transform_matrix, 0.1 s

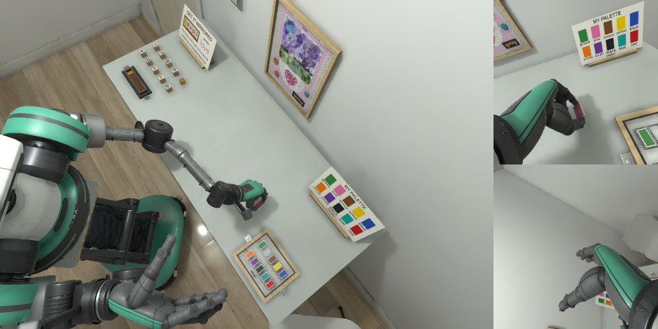R 516 -99 559, 67 72 17, 74 -65 -13, 96, tips 15 -12 123, 21 106 124, 4 106 125, -13 107 122, -28 104 102. L 641 121 66, 27 -25 -93, -67 -74 0, 15, tips 15 -25 124, 15 -65 125, 7 -45 65, -10 -42 58, -21 -41 53. Base. Camera 585 -81 1004, 0 35 -94, 100 8 3
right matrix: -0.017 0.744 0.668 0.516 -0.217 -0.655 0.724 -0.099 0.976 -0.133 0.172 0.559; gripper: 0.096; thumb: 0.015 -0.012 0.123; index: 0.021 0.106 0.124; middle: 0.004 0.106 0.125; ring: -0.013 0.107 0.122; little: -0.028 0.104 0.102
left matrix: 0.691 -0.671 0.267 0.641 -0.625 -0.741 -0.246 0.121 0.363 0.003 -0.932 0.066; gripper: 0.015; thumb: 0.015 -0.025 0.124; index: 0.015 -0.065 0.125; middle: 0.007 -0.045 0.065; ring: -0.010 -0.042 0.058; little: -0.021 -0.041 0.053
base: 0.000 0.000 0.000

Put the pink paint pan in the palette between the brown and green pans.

right matrix: -0.017 0.745 0.667 0.516 -0.217 -0.654 0.725 -0.099 0.976 -0.132 0.172 0.559
left matrix: 0.680 -0.703 0.209 0.655 -0.670 -0.711 -0.214 0.064 0.299 0.006 -0.954 0.062; gripper: 0.000; thumb: 0.016 -0.032 0.123; index: 0.016 -0.059 0.123; little: -0.021 -0.040 0.053
